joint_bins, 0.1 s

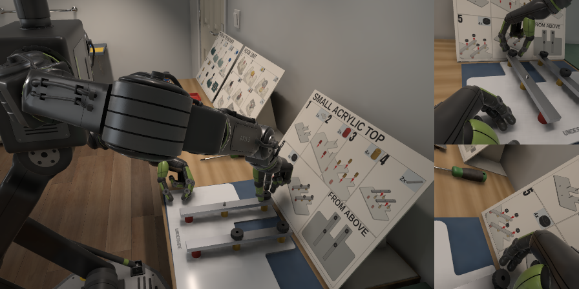R joints 103 55 -127 102 89 -24 4, 502 -221 64, 1 0 -100, 74 68 1, 32, tips 15 24 125, 23 70 125, 6 70 125, -10 40 66, -22 39 60. L joints 2 10 -60 123 -10 -62 79, 290 -137 28, -1 -71 -71, -100 2 -1, 20, tips 15 -29 124, 24 -64 125, 6 -64 125, -10 -40 67, -21 -39 60. Torso joints 406. Base. Camera 230 -824 544, 21 86 -47, 97 -24 0

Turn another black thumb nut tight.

113 131 149 119 152 113 83 84 128 128 128 128 128 128 128 128 128 128 128 128 128 128 128 128 128 128 128 128 128 128 61 128 128 128 128 128 128 128 128 128 128 128 128 128 128 128 128 128 128 128
